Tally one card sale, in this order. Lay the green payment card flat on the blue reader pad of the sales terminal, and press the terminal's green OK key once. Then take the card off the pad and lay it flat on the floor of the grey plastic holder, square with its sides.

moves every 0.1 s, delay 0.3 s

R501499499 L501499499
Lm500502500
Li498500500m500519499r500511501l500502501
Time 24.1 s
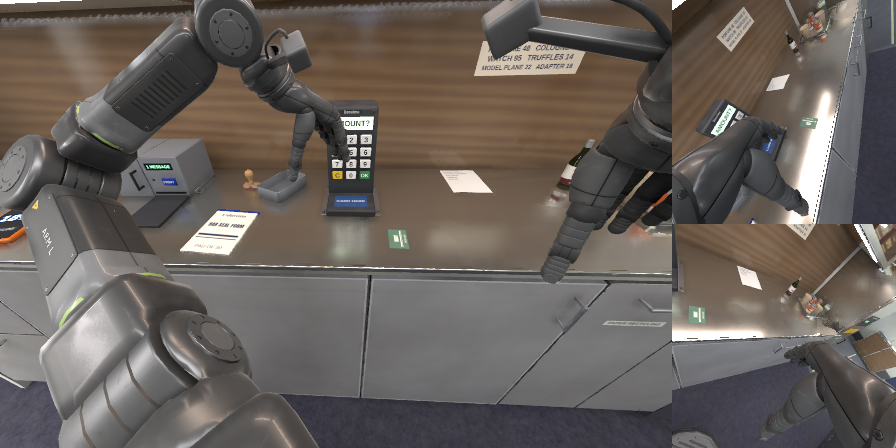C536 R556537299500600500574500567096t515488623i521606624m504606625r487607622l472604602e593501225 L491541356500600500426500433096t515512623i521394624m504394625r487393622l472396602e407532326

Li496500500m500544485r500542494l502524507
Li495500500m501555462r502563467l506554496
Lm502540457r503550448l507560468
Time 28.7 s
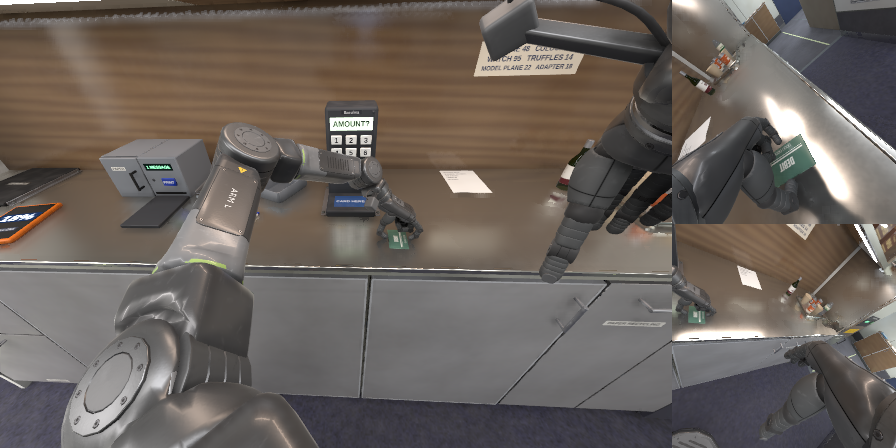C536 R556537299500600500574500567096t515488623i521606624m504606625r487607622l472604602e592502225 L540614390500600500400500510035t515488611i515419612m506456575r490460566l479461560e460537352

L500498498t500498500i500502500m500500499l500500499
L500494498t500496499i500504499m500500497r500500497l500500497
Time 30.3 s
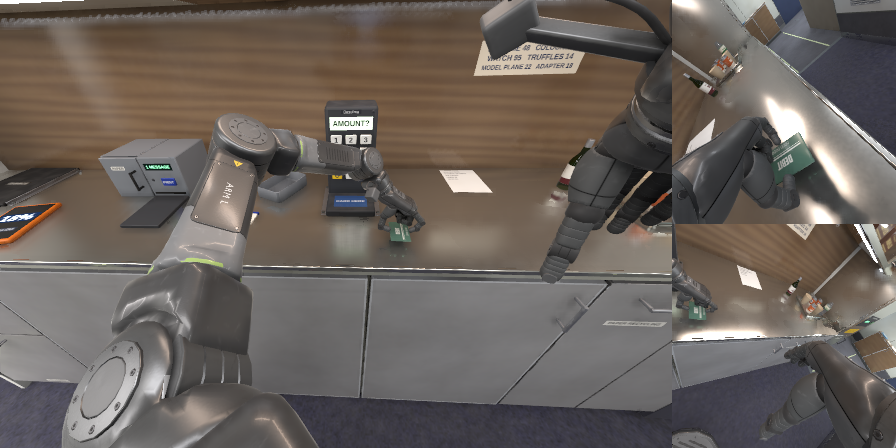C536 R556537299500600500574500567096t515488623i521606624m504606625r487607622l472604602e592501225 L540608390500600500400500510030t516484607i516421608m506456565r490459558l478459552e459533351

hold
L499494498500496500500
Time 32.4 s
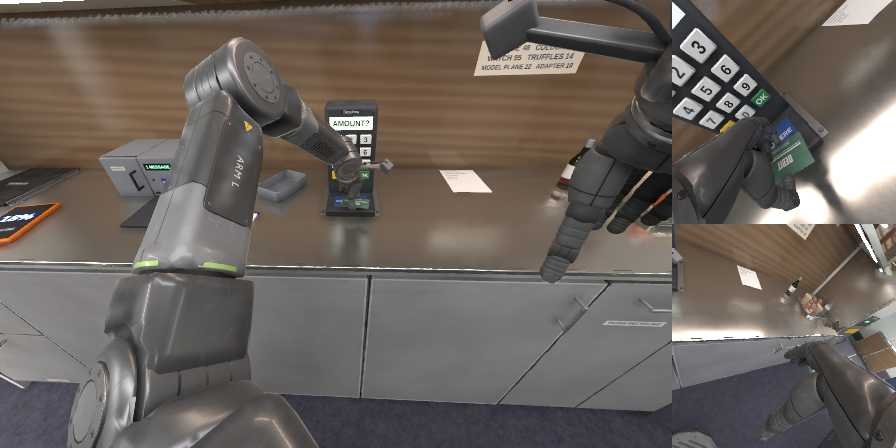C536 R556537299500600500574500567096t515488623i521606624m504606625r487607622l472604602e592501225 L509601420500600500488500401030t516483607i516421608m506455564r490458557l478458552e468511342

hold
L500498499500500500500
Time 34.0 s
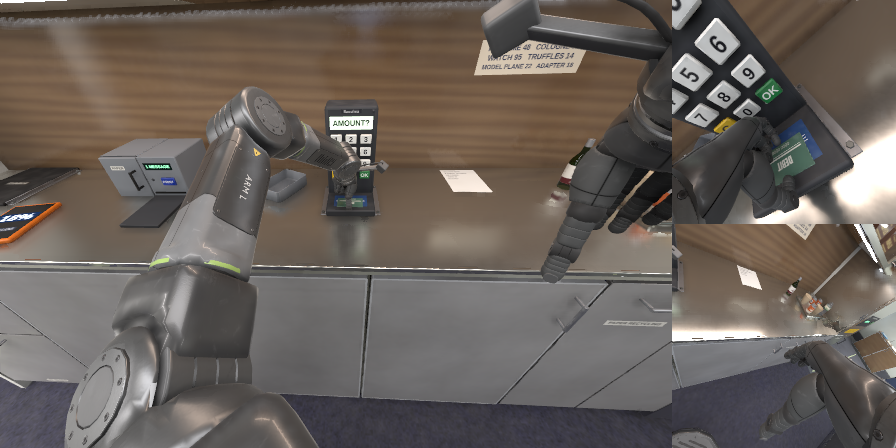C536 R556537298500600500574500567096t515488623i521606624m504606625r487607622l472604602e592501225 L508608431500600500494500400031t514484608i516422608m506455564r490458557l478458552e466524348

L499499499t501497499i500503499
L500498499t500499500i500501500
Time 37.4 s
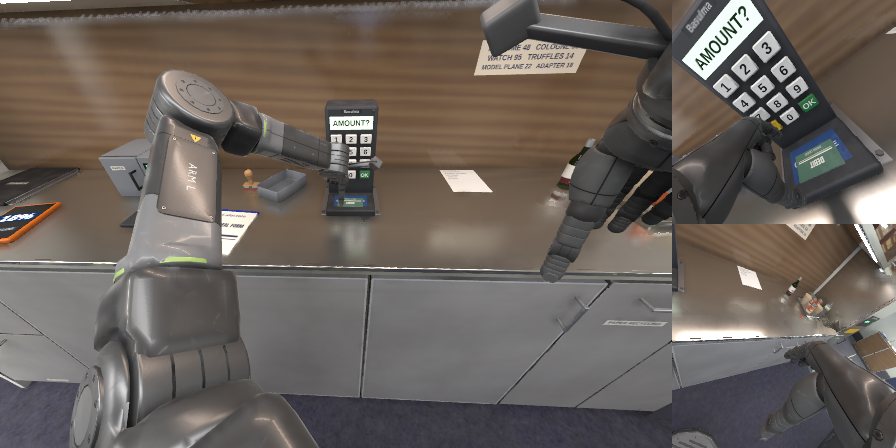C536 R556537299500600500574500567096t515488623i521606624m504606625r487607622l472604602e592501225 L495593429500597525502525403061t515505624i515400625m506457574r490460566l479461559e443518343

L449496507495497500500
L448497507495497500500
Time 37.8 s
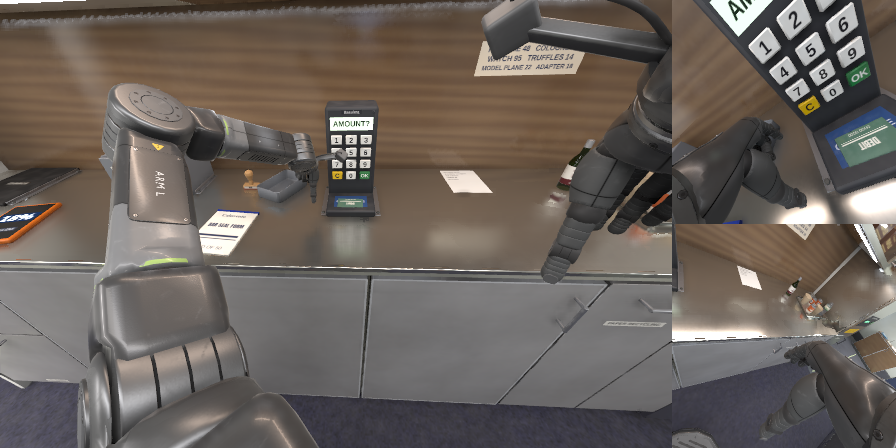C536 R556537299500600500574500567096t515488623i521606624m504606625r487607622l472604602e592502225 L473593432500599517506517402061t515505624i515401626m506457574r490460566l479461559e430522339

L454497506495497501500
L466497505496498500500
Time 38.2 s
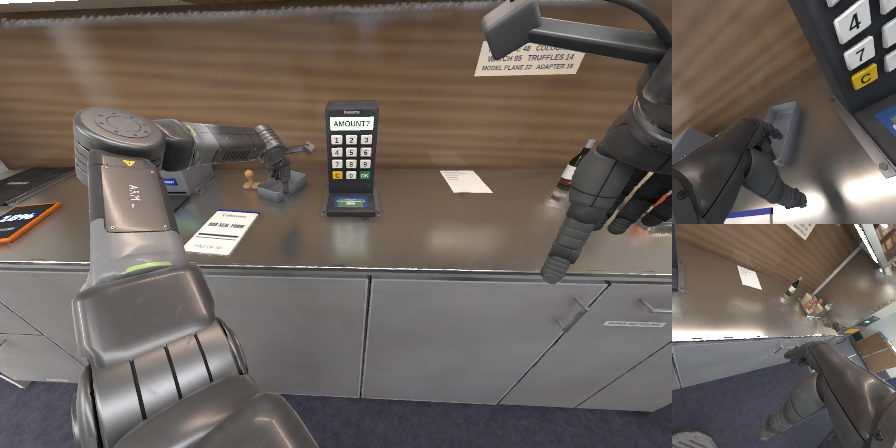C536 R556537298500600500574500567096t515488623i521606624m504606625r487607622l472604602e593502225 L452592435499600509510509401061t515505624i515401626m506457574r490460566l479461559e421528336

hold
hold
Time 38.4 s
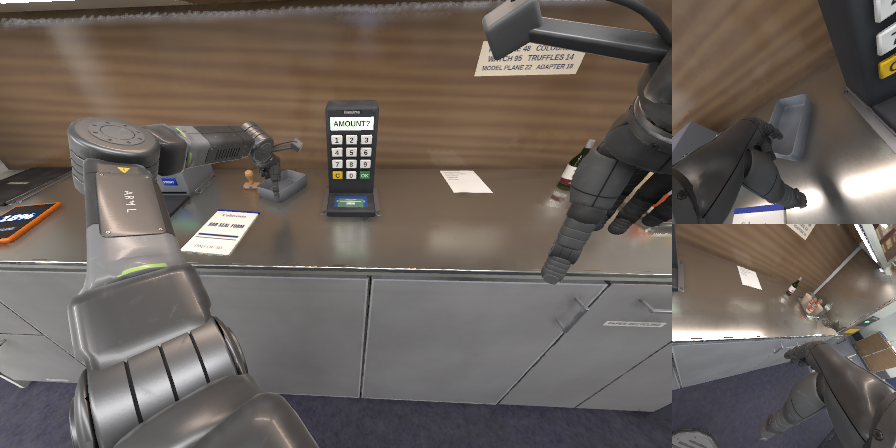C536 R556537298500600500574500567096t515488623i521606624m504606625r487607622l472604602e593502225 L447592436500600507511507401061t515505624i515401626m506457574r490460566l479461559e420530336

hold
L500506499
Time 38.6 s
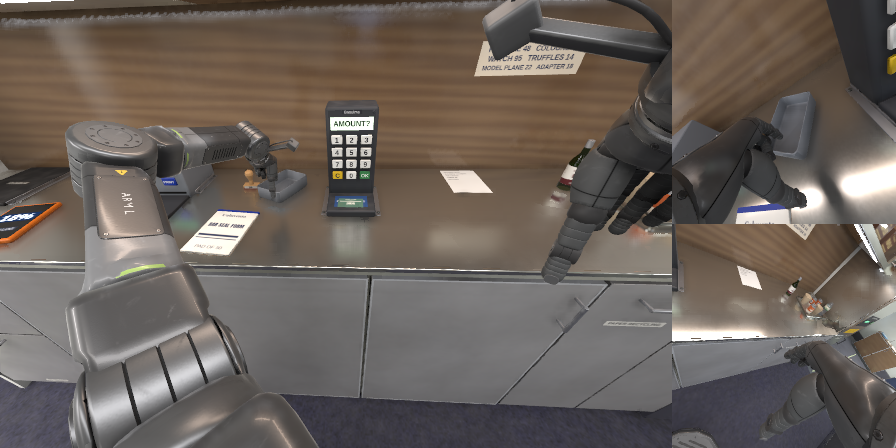C536 R556537298500600500574500567096t515488623i521606624m504606625r487607622l472604602e593502225 L446592436499600507511507401061t515505624i515401626m506457574r490460566l479461559e420530336

L500515499
L500525499e503508504
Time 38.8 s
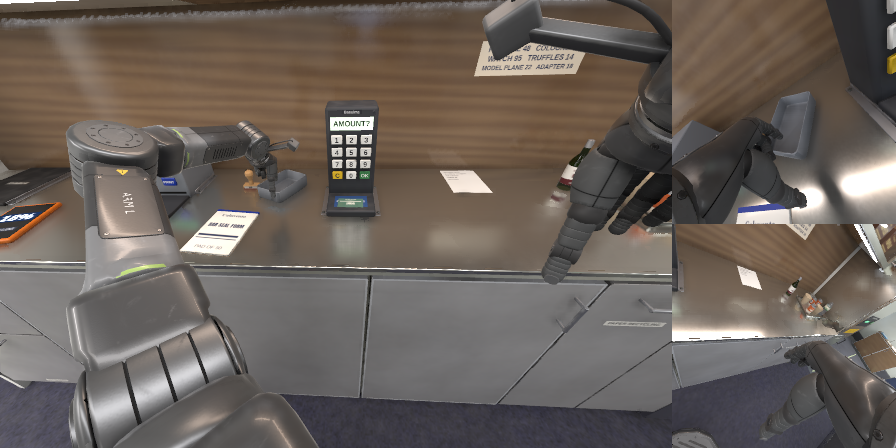C536 R556537298500600500574500567096t515488623i521606624m504606625r487607622l472604602e593502225 L446592436499600507511507401061t515505624i515401626m506457574r490460566l479461559e419530336

L501528498
L502522493
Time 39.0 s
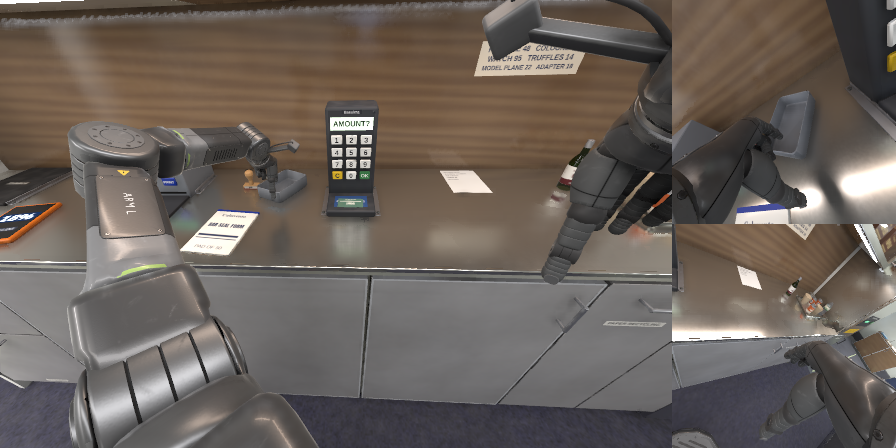C536 R556537298500600500574500567096t515488623i521606624m504606625r487607622l472604602e593502225 L445596436499600506511507401061t515505624i515401626m506457574r490460566l479461559e420532337

L504511489
L506503484
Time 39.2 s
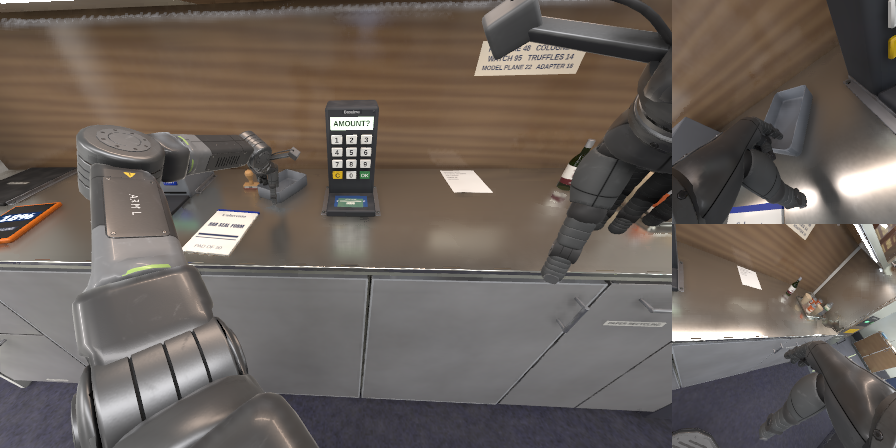C536 R556537298500600500574500567096t515488623i521606624m504606625r487607622l472604602e593501225 L445602436499600506511507401061t515505624i515401626m506457574r490460566l479461559e420533338

L508499481
L510498479
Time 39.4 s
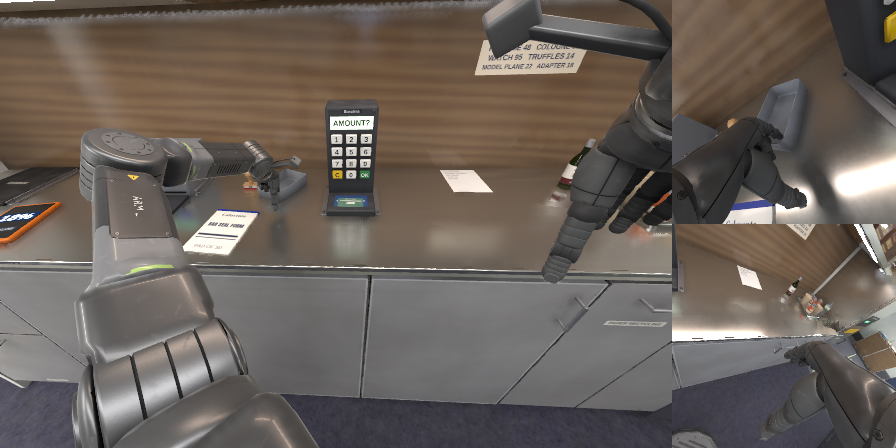C536 R556537298500600500574500567096t515488623i521606624m504606625r487607622l472604602e593501224 L446605434499600507511507401061t515505624i515401626m506457574r490460566l479461559e419533337

L510498480
L507496489i500501500
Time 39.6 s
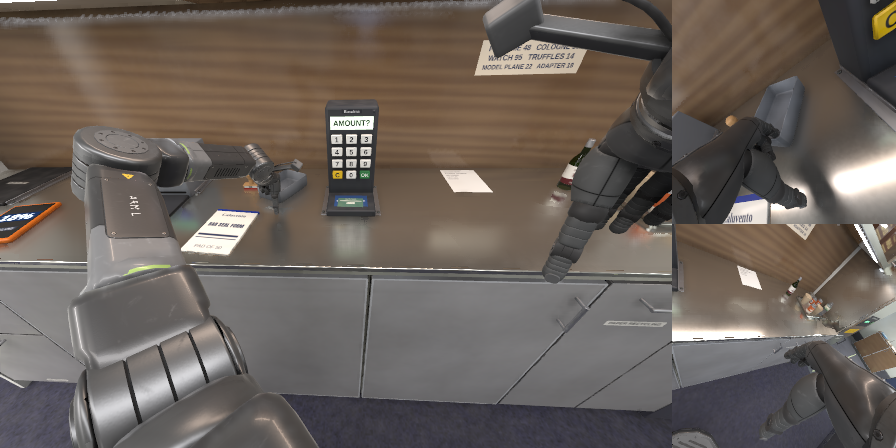C536 R556537298500600500574500567096t515488623i521606624m504606625r487607622l472604602e593501225 L448605430499600507511507401061t515505624i515401626m506457574r490460566l479461559e418531335

L503491499
L500480503
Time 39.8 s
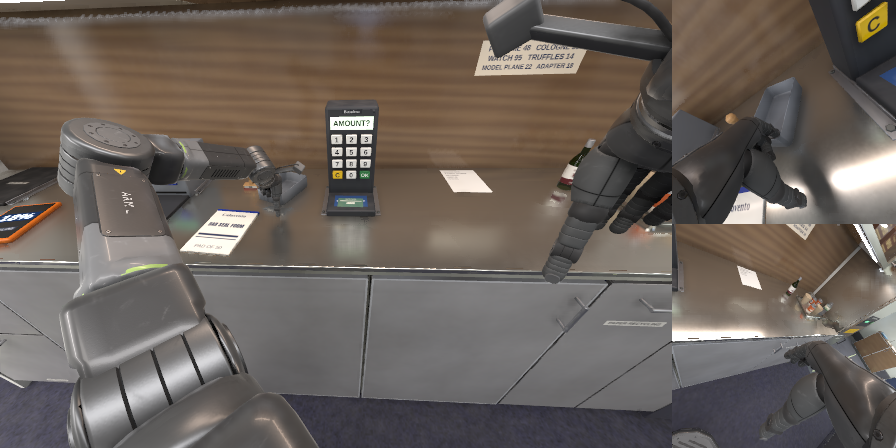C536 R556537298500600500574500567096t515488623i521606624m504606625r487607622l472604602e593501225 L450605426499600507511507401061t515505624i515401626m506457574r490460566l479461559e418528334

L499470502
L500470501e502487496
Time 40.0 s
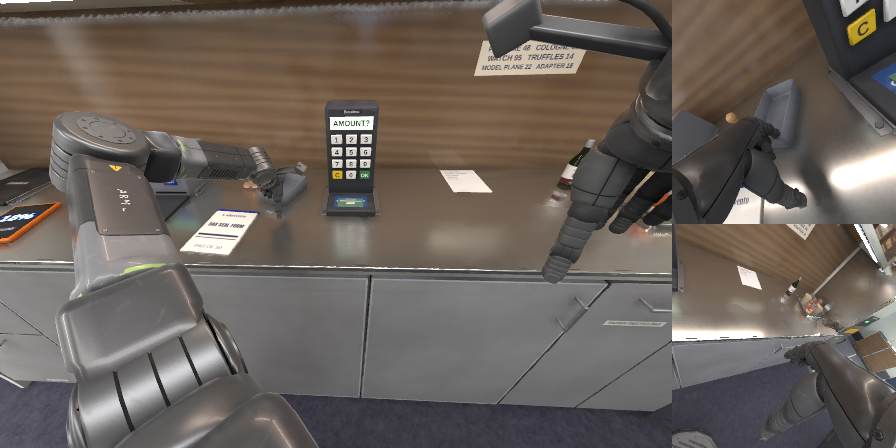C536 R556537298500600500574500567096t515488623i521606624m504606625r487607622l472604602e593501225 L450603426499600507511507401060t515505624i515402626m506457574r490460566l479461559e418527334

L501477500
L501488499
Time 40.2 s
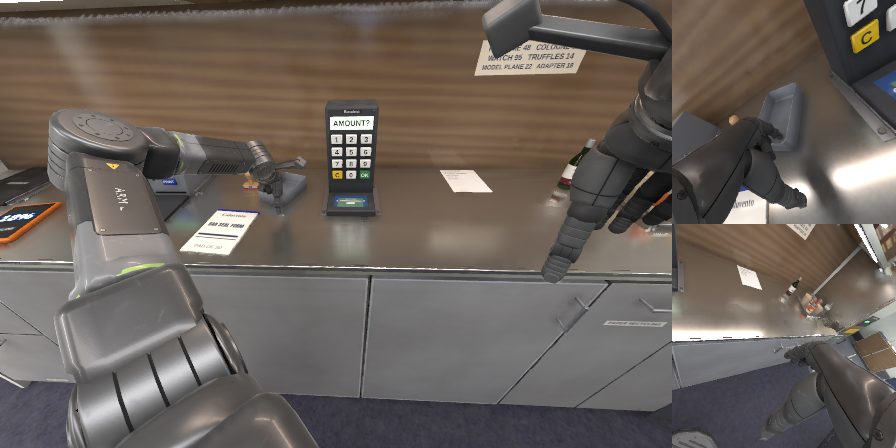C536 R556537298500600500574500567096t515488623i521606624m504606625r487607622l472604602e593501225 L450598427499600507511507401061t515505624i515402626m506457574r490460566l479461559e418525333

L501495499
hold
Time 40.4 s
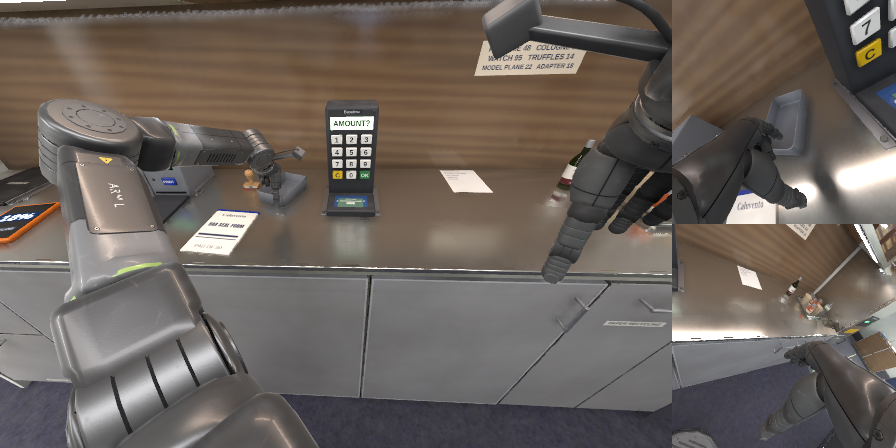C536 R556537298500600500574500567096t515488623i521606624m504606625r487607622l472604602e593501225 L450593427499600507511507401061t515505624i515402626m506457574r490460566l479461559e419522332

hold
hold
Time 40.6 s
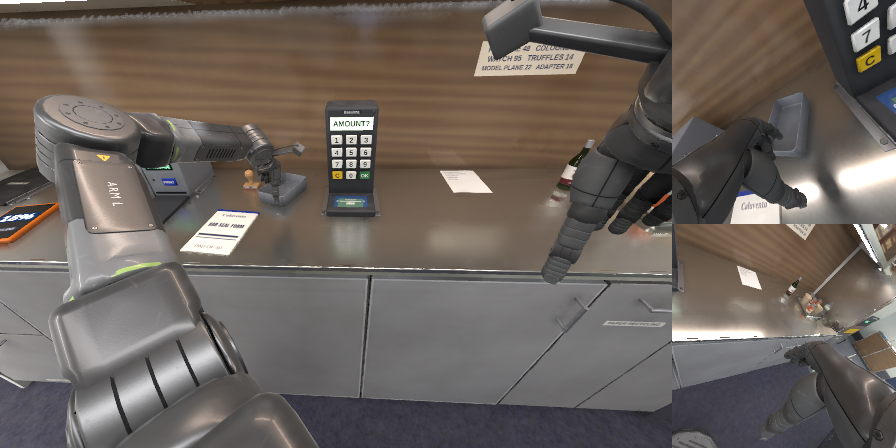C536 R556537298500600500574500567096t515488623i521606624m504606625r487607622l472604602e593502225 L450592427499600507511507401061t515505624i515402626m506457574r490460566l479461559e418522332

hold
hold
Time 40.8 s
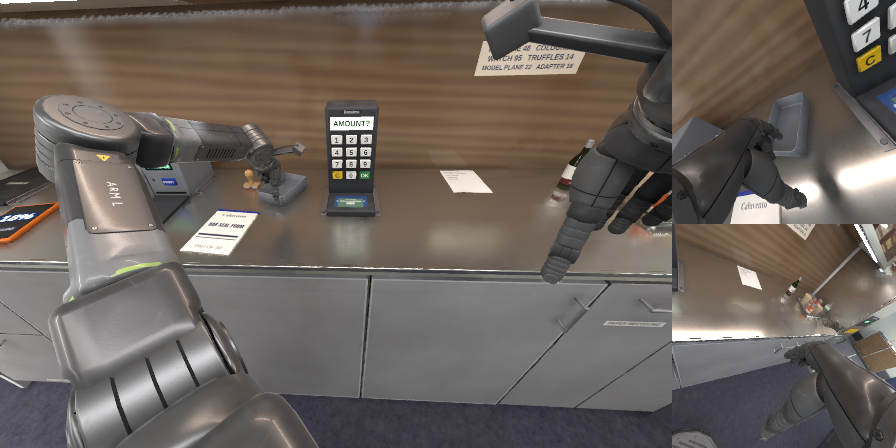C536 R556537298500600500574500567096t515488623i521606624m504606625r487607622l472604602e593502225 L450592427499600507511507401061t515505624i515402626m506457574r490460566l479461559e418522332

L501499500
hold
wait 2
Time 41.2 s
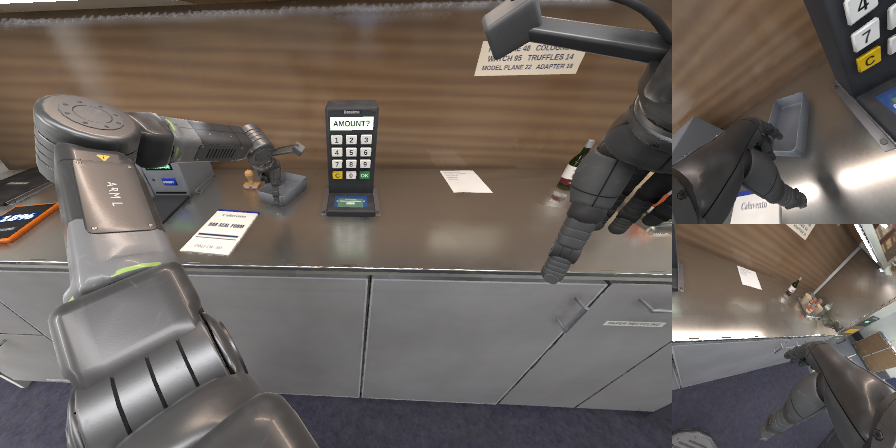C536 R556537298500600500574500567096t515488623i521606624m504606625r487607622l472604602e593502225 L450592427499600507511507401061t515505624i515402626m506457574r490460566l479461559e418522332

L507500498t500497500i500502500
L516501498500501500500t500492500i500507500
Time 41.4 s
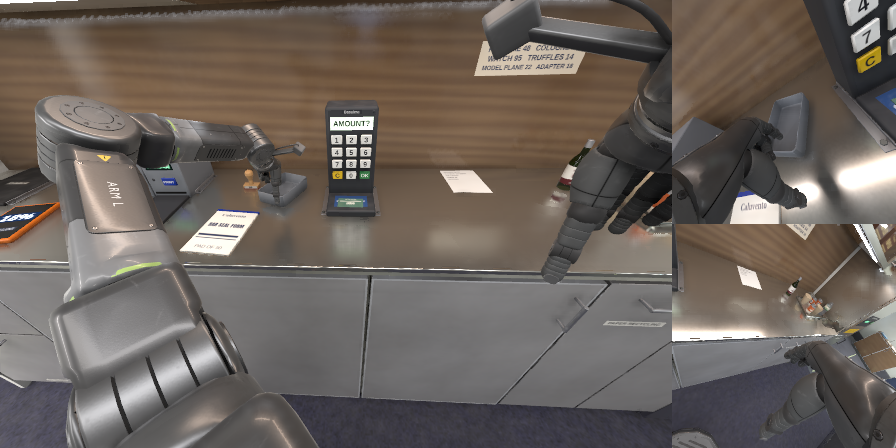C536 R556537298500600500574500567096t515488623i521606624m504606625r487607622l472604602e593502225 L450592427499600507511507401061t515505624i515402626m506457574r490460566l479461559e419522332

L529503499499502500500t500490496i500511494
L540505499499503500500t500489490i500510491
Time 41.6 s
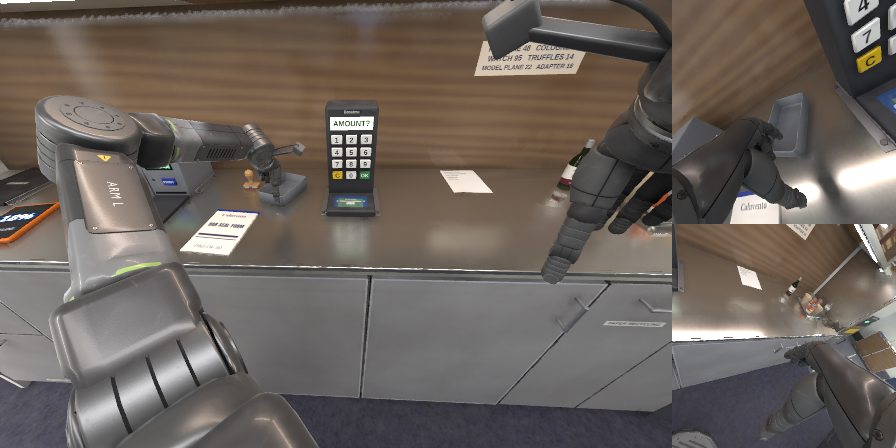C536 R556537298500600500574500567096t515488623i521606624m504606625r487607622l472604602e593502225 L451592427499600507511507401059t515504624i515403626m506457574r490460566l479461559e419522332

L547507499499504500500t500492494i499505496e526498515
L550506498498504500500t500494500i500504501m500500498r500500498l500500498e532494515
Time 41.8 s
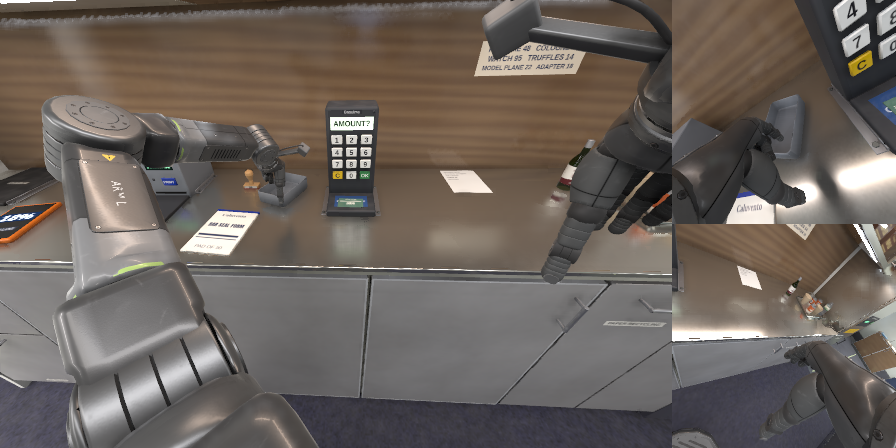C536 R556537298500600500574500567096t515488623i521606624m504606625r487607622l472604602e593502225 L457593427499600506510506401049t515497624i515411625m506457574r490460566l479461559e421523334

L551506498498504500500t500499497i500502496m500499500r501500500l501500500e535495515
L550506498499504499500t500499497i501501498m500499500r500500501e536496514
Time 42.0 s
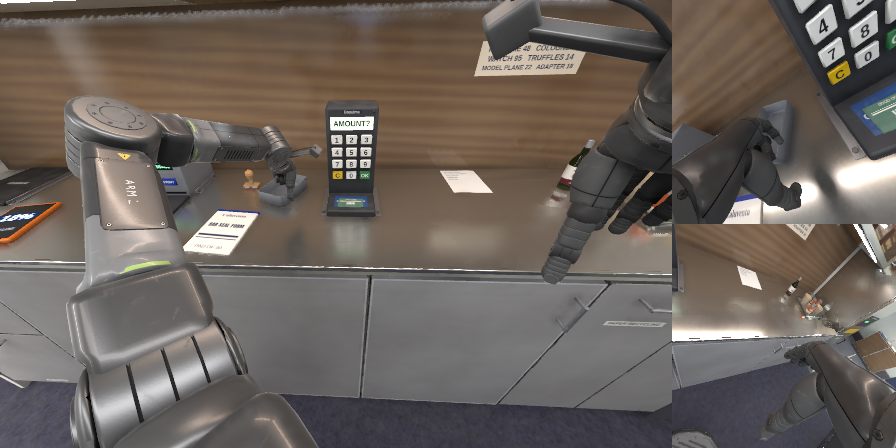C536 R556537298500600500574500567096t515488623i521606624m504606625r487607622l472604602e593502225 L466595427499600505507505400039t515490617i515415619m506457574r490460566l479461559e426522337

L549507498499504499500t500496497i500503499m500500498r500499498l500500499
L549507498498505500500t500501500i500499500m500501500r500500501l500500501
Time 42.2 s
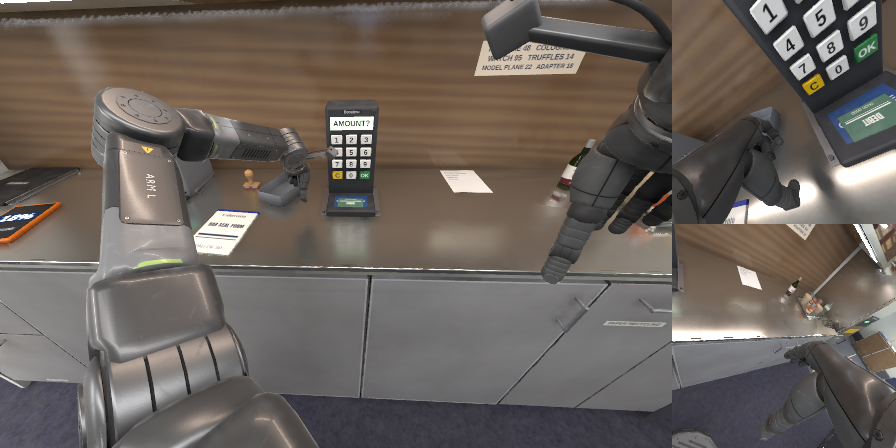C536 R556537298500600500574500567096t515488623i521606624m504606625r487607622l472604602e593501225 L477596427499600503504503400036t516488619i515418620m506456573r490460565l479461558e434521341

L548507498498504500500t500499500i500502499m500501500r500500499l500500499
L543506498499504499500t500498499i500503498m500500497r500500497l500500498
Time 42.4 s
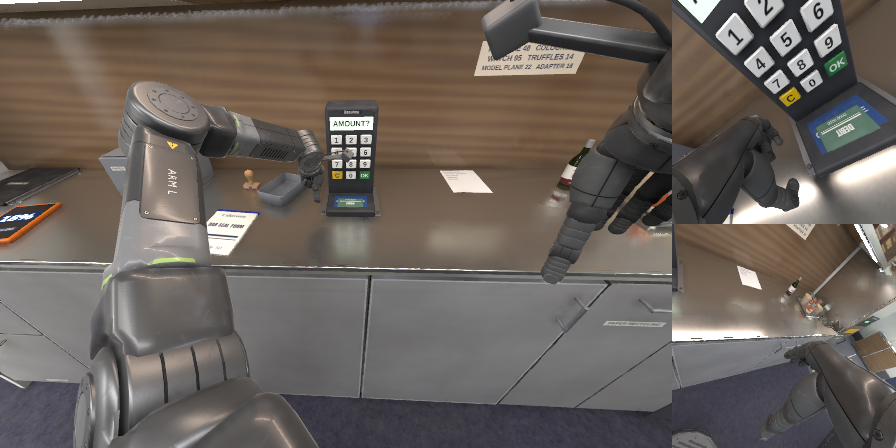C536 R556537298500600500574500567096t515488623i521606624m504606625r487607622l472604602e592501225 L488598427499600503501503400036t515487616i516418618m506456573r490460565l479461559e442520343

L533503498t500502500i500498500m500500501r500500501l500500501
L521501498500502500500t500499500i500501500m500499500r500500501l500500501
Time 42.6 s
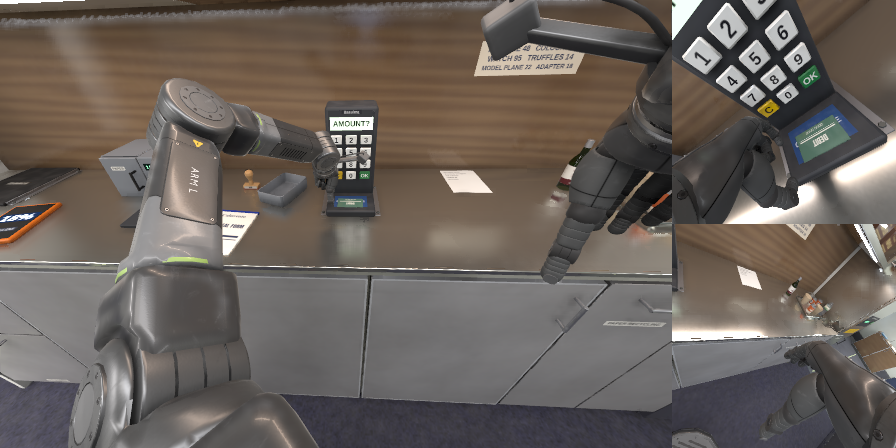C536 R556537299500600500574500567096t515488623i521606624m504606625r487607622l472604602e592502225 L498600426499600501498501400035t516488616i515419617m506457573r490460565l479461559e451521346

L509499498t500502500i500497500m500500503r500500502l500500502
L502499499t500498499i500502499m500500499r500500499l500500499
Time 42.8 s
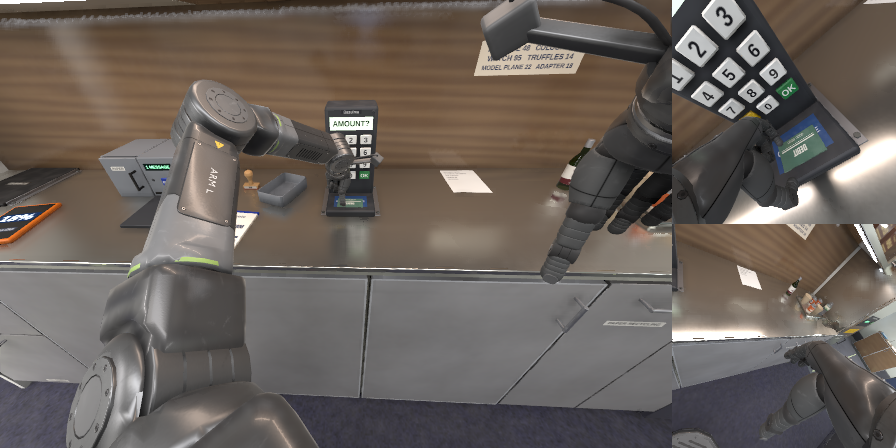C536 R556537299500600500574500567096t515488623i521606624m504606625r487607622l472604602e592501225 L506602426500600500496500400033t516486615i515420617m506457572r490460563l479461558e456521347

Lt500497499i500503499m500500497r500500497l501500497
Li500503499m500500497
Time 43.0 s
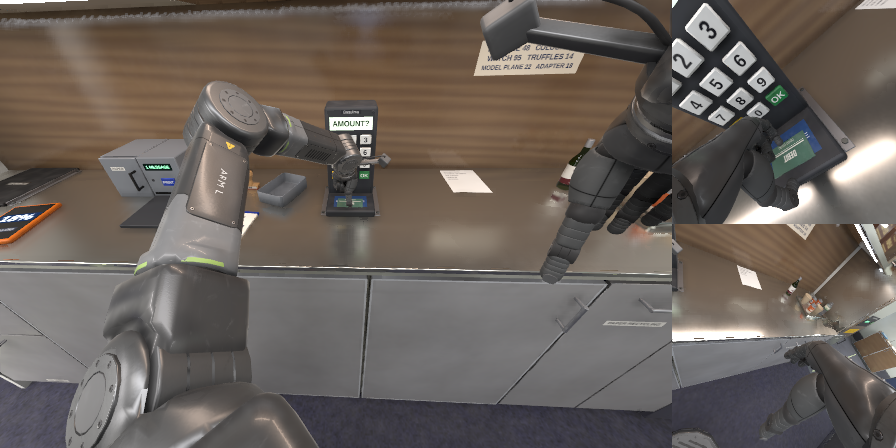C536 R556537299500600500574500567096t515488623i521606624m504606625r487607622l472604602e592501225 L508602426499600500495500400034t515487615i515419617m506456573r490460565l479461559e458522347

Lm500500497r500500497l501499497
Lt500504499i500495499m500500504r500500503l500500503
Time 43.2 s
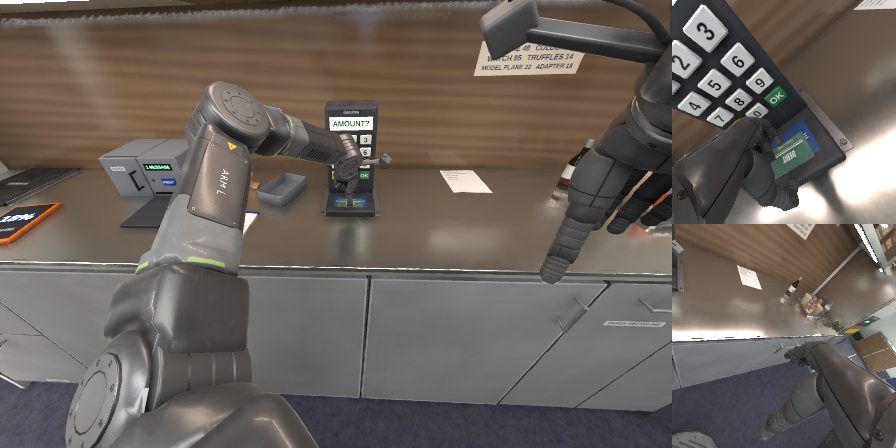C536 R556537299500600500574500567096t515488623i521606624m504606625r487607622l472604602e592501225 L508602426499600500495500400033t516486615i515420616m506456572r490460564l479461558e458522347

L499498498i500495499m500500504r500500502l500500502
Lr500500502l500501502
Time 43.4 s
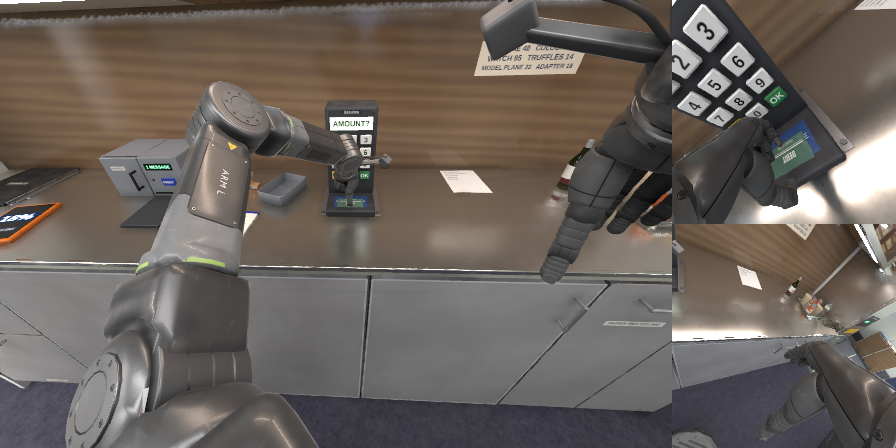C536 R556537299500600500574500567096t515488623i521606624m504606625r487607622l472604602e592501225 L508602426500600500495500400030t515485614i515422616m506456570r490460562l479461556e458522347

Lr500500502l500500501
hold
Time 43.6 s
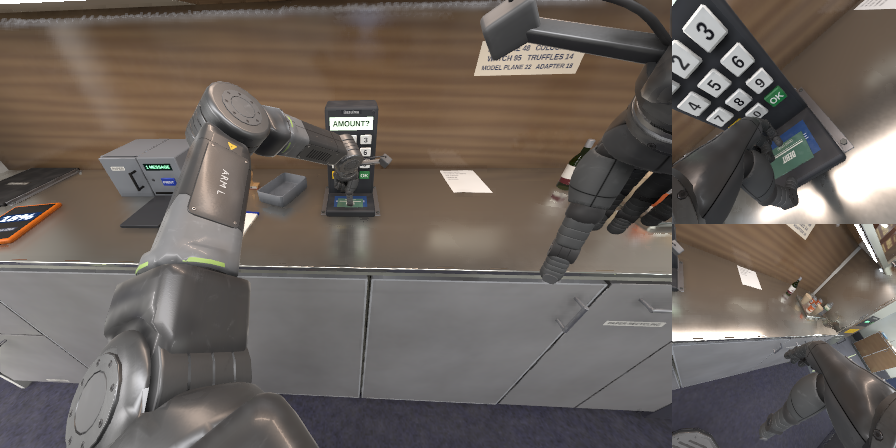C536 R556537299500600500574500567096t515488623i521606624m504606625r487607622l472604602e592502225 L508602426500600500495500400035t515487614i515418615m506457573r490460564l479461558e458522347

hold
L499502503500501500500i500500499
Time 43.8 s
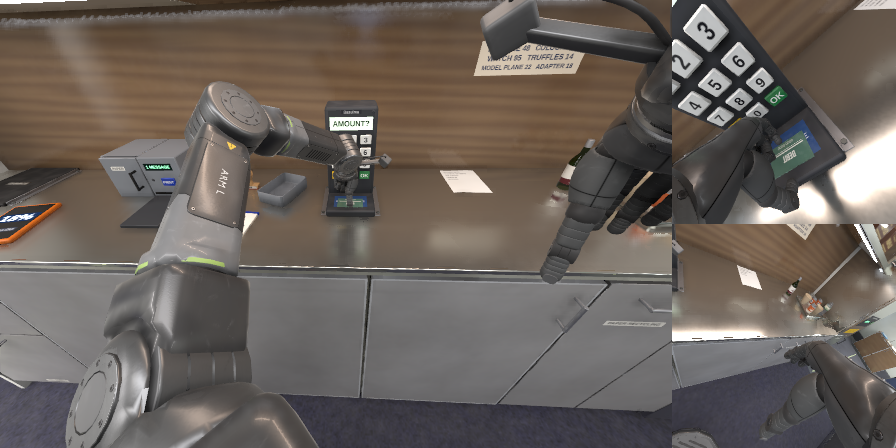C536 R556537299500600500574500567096t515488623i521606624m504606625r487607622l472604602e592502225 L508602426500600500495500400037t516489614i515417615m506456574r490460566l479461559e458522347

L498506507500502500500
L498510508
L499510506500501499500
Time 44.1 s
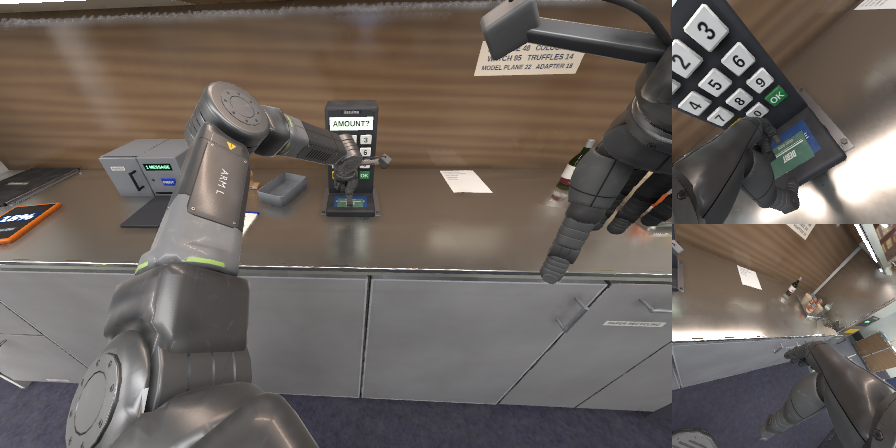C536 R556537299500600500574500567096t515488623i521606624m504606625r487607622l472604602e592501225 L508602427499600500494500400037t516489614i515417615m506456574r490460566l479461559e458522348

L500508504
L500506502
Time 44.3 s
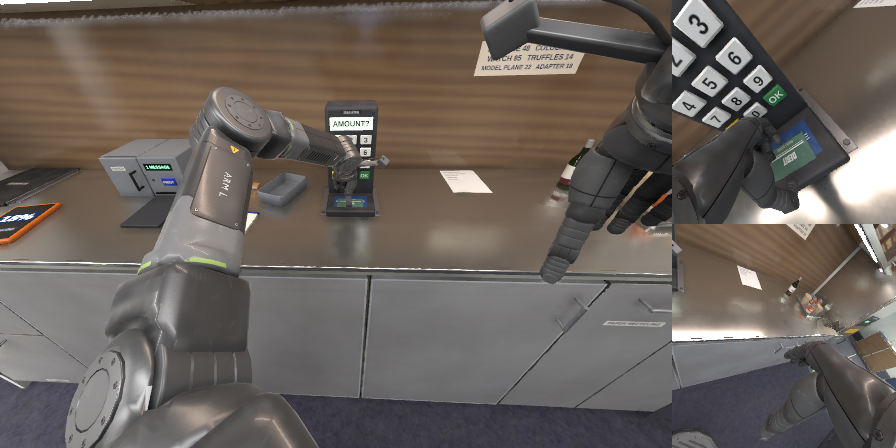C536 R556537299500600500574500567096t515488623i521606624m504606625r487607622l472604602e592502225 L507605429499600500493500400037t516489614i515417614m506456574r490460566l479461559e459525348

hold
hold
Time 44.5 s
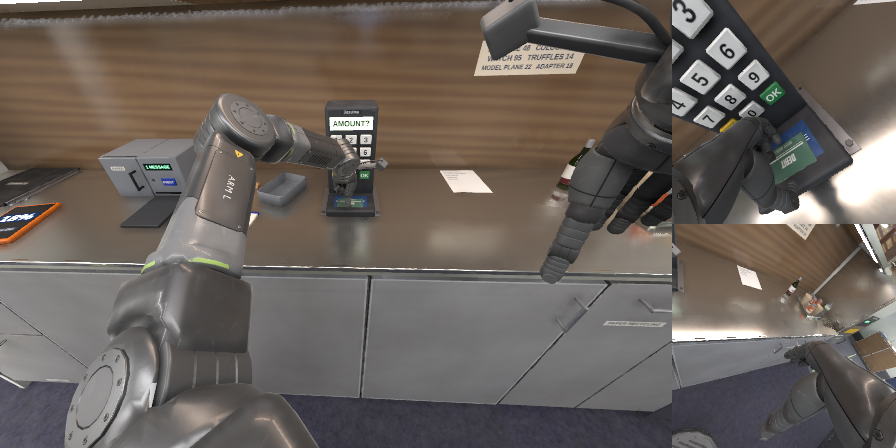C536 R556537299500600500574500567096t515488623i521606624m504606625r487607622l472604602e592501225 L507607430500600499492499400038t515489613i515417614m506456574r490460566l479461559e460527349

hold
L500505499t500498496i500503496
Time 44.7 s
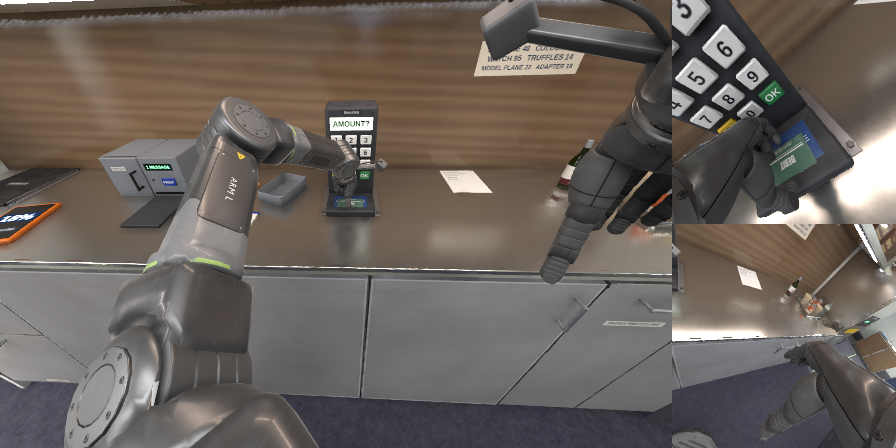C536 R556537299500600500574500567096t515488623i521606624m504606625r487607622l472604602e592502225 L508607431500600500492500400037t515489613i515417614m506456574r490460566l479461559e460527350

L500506499t501495494i501505494
Li501505495
